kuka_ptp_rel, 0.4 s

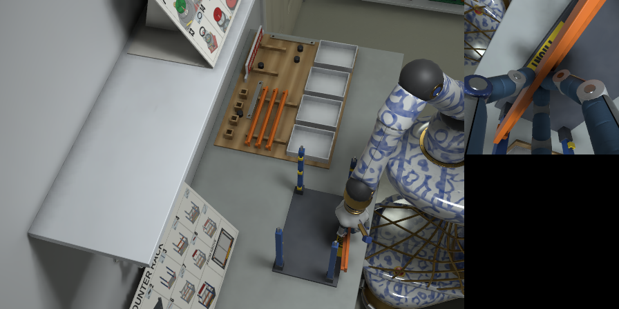R joints -47 31 7 126 -16 22 62, 294 294 93, 5 0 -100, 99 10 5, 3, tips 0 -16 146, 5 3 145, -6 3 145. Torso joints 577. Base. Camera 287 1074 1684, 21 -50 -84, -96 -28 -8

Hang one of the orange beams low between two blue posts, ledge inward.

PTP_REL {A1 2.07, A2 0.44, A3 0.21, A4 -1.12, A5 0.27, A6 0.67, A7 -1.76}
GRIP(1.7)
